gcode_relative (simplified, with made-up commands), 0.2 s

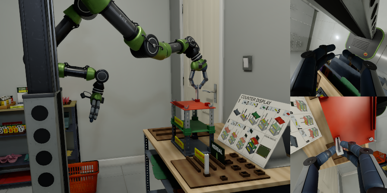R 656 152 326, -7 0 -100, -98 21 7, 5, tips 0 -12 145, 12 12 147, -12 9 146. L 75 132 196, -21 -64 -74, -24 77 -59, 17, tips 0 18 145, 12 -16 146, -12 -16 146. Base. Camera 107 -1148 474, 19 97 -14, 98 -19 -3

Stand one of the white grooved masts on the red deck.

T1 G91 G1 X-0.5 Y-0.1 Z-5.0 A0.0 B0.0 C0.0 S0.0
T2 G91 G1 X0.0 Y0.0 Z0.0 A0.0 B0.0 C0.0 S17.0
